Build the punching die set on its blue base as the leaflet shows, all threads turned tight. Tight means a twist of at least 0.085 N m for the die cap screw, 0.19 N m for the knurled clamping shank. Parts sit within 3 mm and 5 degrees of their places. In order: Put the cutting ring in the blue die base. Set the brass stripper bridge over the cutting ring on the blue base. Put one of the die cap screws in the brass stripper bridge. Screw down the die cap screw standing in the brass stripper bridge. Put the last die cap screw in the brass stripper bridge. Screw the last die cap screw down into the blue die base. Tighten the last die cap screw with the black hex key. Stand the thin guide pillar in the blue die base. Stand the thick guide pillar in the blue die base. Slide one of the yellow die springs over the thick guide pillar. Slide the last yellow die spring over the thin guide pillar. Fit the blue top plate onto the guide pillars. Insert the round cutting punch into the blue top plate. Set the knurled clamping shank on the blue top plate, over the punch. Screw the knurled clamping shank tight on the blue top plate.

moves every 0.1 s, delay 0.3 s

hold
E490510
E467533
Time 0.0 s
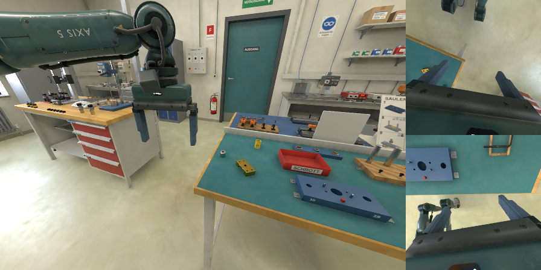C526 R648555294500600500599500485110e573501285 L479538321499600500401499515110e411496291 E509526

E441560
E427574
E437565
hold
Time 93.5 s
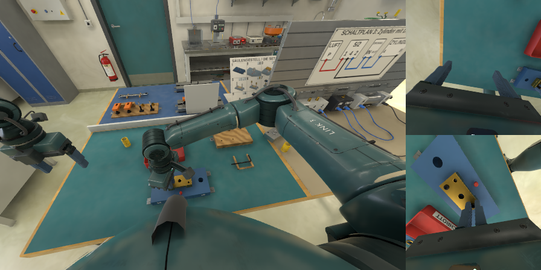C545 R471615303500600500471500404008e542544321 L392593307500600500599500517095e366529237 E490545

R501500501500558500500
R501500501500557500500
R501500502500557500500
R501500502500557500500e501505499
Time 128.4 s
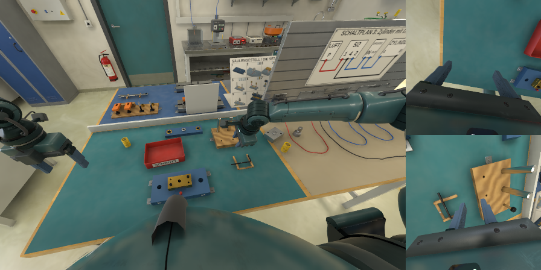C545 R534607351494595532483467593033e605533303 L392593307500600500599500517095e366529237 E490545

R479485542487501498500
R481494538488500498500
R484501534490500498500
R491504522494501499500
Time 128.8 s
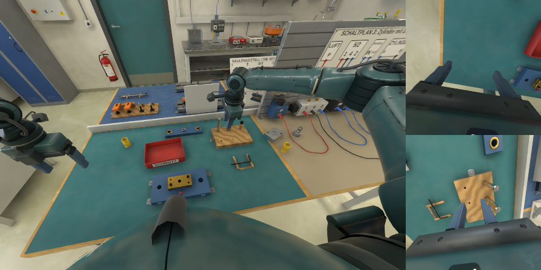C545 R525597369498599513482487598033e587529315 L392593307500600500599500517095e366529237 E490545

R497502509
R502501502
hold
hold
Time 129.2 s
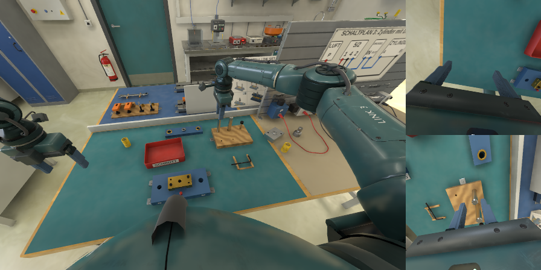C545 R519597380500600499482501598033e566533321 L392594307500600500599500517095e366529237 E490545

hold
R501505501
R500511502500500499500
R500518502e495507500
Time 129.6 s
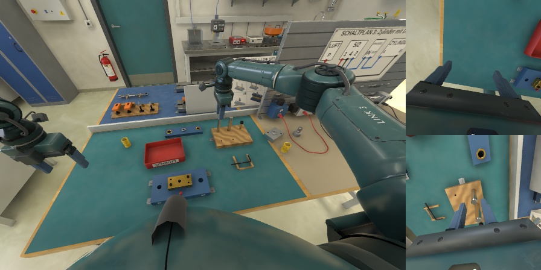C545 R519597380500600500482500598033e565533321 L392594307500600500599500517095e366529237 E490545

R500522501e496508500
R500522500e497508500
R500518500
R500511500
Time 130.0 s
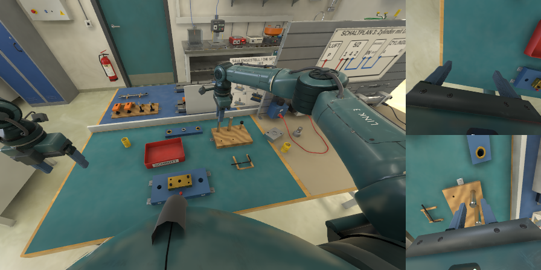C545 R520603381501600500482500598033e564535321 L392594307500600500599500517095e366529237 E490545

hold
hold
R500499500501500500466
hold
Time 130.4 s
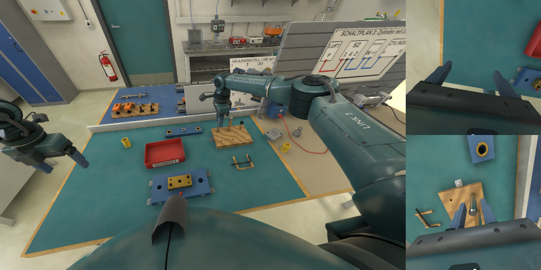C545 R520609381501600500482501598033e563539321 L392594307500600500599500517095e366529237 E490545

hold
hold
hold
hold
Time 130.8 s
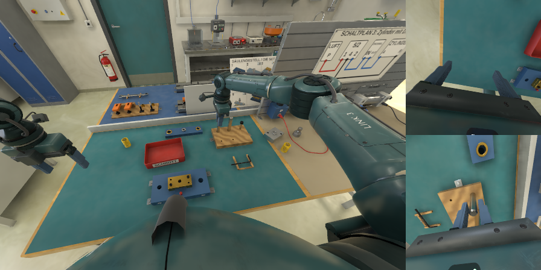C545 R519609381501600500482500598018e563538321 L392594307500600500599500517095e366529237 E490545

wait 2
R500490501
R499480500
R495473494
R489475486
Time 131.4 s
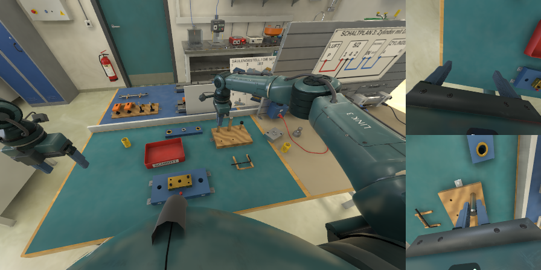C545 R520609380501600500482500598015e563538321 L392594307500600500599500517095e366529237 E490545

R480482474
R471490463e504487499
R466494457
R466495457
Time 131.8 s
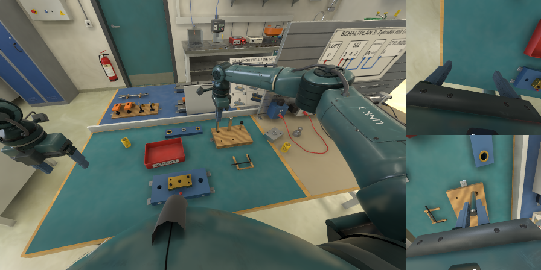C545 R516599377501600501483499598015e565534321 L392594307500600500599500517095e366529237 E490545

R466495457499500501500
R466495457
R466495457e485492501
R466495457e481492501
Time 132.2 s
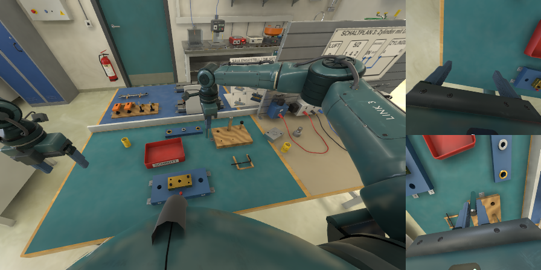C545 R503597359501600501483499598015e566529321 L392594307500600500599500517095e366529237 E490545

R466495457e479491500
R466495457
R466495457
R466495457
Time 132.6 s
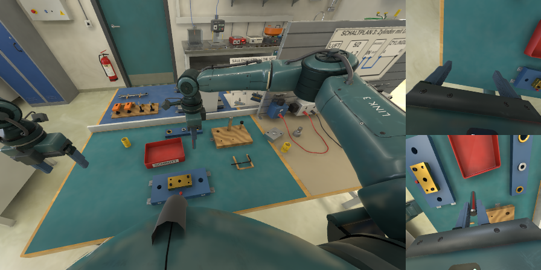C545 R489594341500600501482499598015e561526321 L392593307500600500599500517095e366529237 E490545

R467496457
R467497457
R467500459e465497494
R469506461e464498492
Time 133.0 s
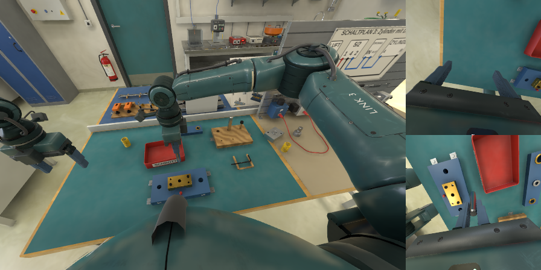C545 R474592323500600501483500598015e550524321 L392593307500600500599500517095e366529237 E490545

R478516472
R488524484
R496518495499500500500
hold
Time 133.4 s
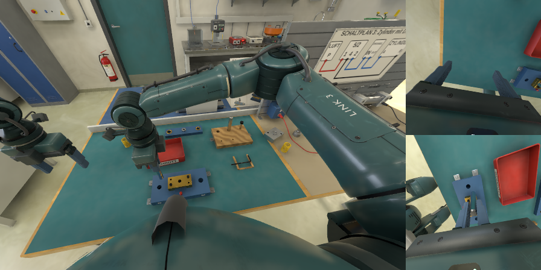C545 R461594306500600501482499598015e535523318 L392594307500600500599500517095e366529237 E490545

hold
R500499500
hold
R500501500
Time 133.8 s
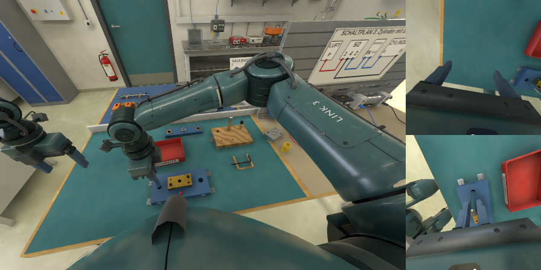C545 R459600304500600500482500598015e531527317 L392593307500600500599500517095e366529237 E490545

R501503500
R501505500500500501500
R500507500
R500510500
R500512500
R500512500
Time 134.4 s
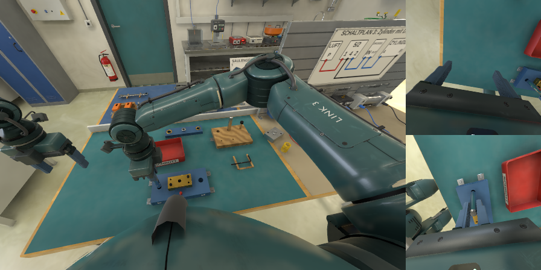C545 R459601304500600500482500598015e531527318 L392593307500600500599500517095e366529237 E490545

R500510500
R500506500
R500502500
hold
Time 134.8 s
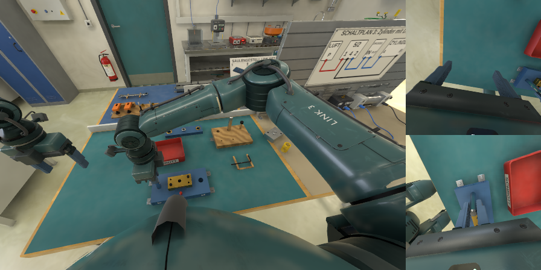C545 R459606304499600500482500598015e531530318 L392593307500600500599500517095e366529237 E490545

hold
R500500500500500500510
hold
hold
hold
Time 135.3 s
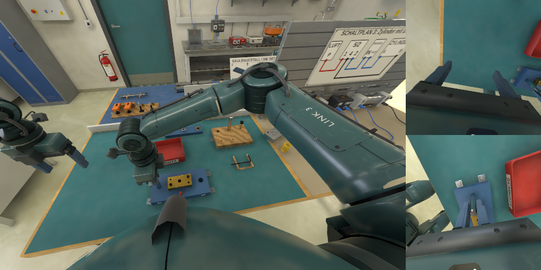C545 R459608304500600500482500598015e530531318 L392593307500600500599500517095e366529237 E490545

hold
hold
R500484500
R501469501500500500510
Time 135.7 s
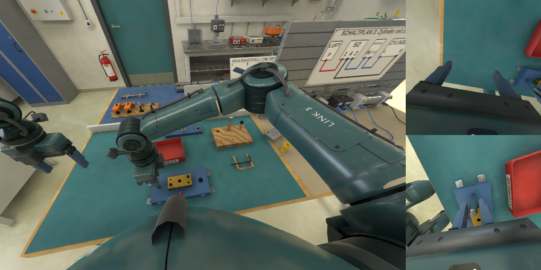C545 R459608304499600500482500598025e530531318 L392593307500600500599500517095e366529237 E490545

R507465506e511479501
R514473513e517481502
R524485526
R534495536
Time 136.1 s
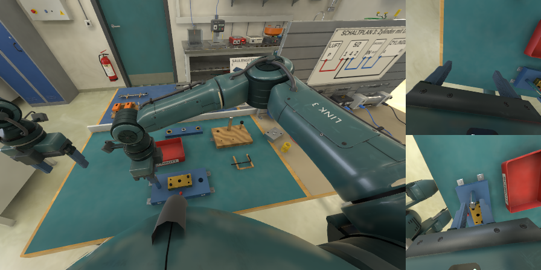C545 R460599304499600500482500598033e531528318 L392593307500600500599500517095e366529237 E490545

R539500541
R540501542
R540501542e536502502
R540502542e534501500
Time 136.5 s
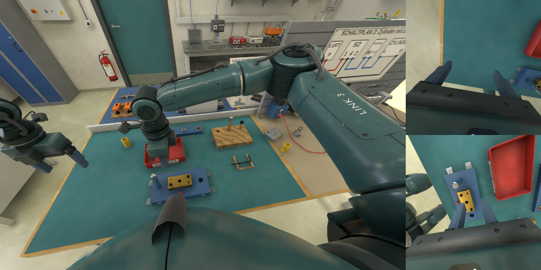C545 R471594316499600500482500598035e543523320 L392593307500600500599500517095e366529237 E490545

R539501541501500500500e533501498
R539501541e530502497
R539501542
R539501542
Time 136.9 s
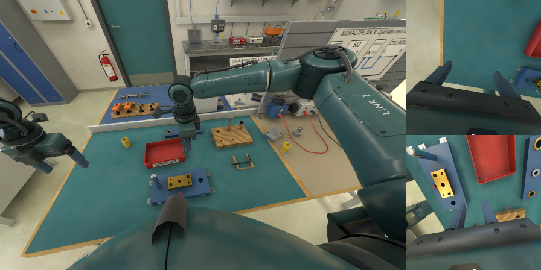C545 R488595333499600500482500598035e559525321 L392594307500600500599500517095e366529237 E490545

R540501541
R540501541
R539501541e511504498
R539501542e506502499
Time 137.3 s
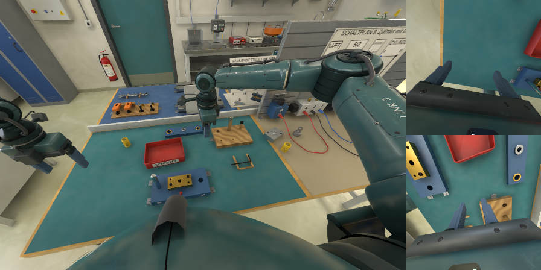C545 R504595351499600500482500598035e570526320 L392593307500600500599500517095e366529237 E490545

R539501542
R539501541
R535504536
R528506529
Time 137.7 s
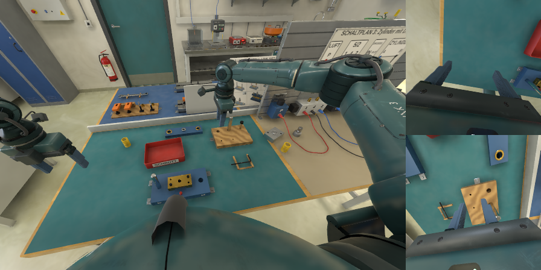C545 R521595368499600500482500598035e576528319 L392593307500600500599500517095e366529237 E490545

R516505517
hold
hold
hold
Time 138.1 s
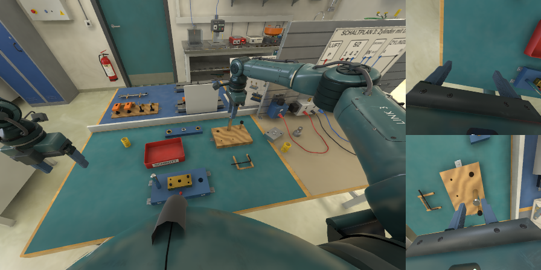C545 R534597382499600500482500598035e575532319 L392593307500600500599500517095e366529237 E490545

hold
hold
R499504501500500499500
R499510501
R499518501
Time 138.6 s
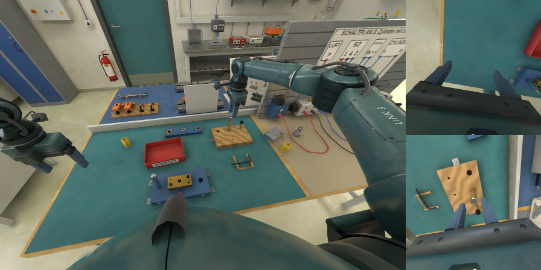C545 R534597383499600500482500598035e574533319 L392593307500600500599500517095e366529237 E490545

R500522501
R500522501e497507501
R499518500
R499510500
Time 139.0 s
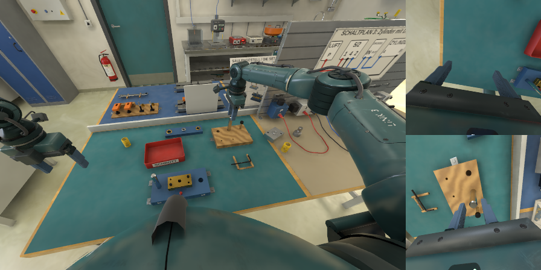C545 R534602383500600500482500598035e573535320 L392593307500600500599500517095e366529237 E490545

hold
hold
R501500500500500500465
hold
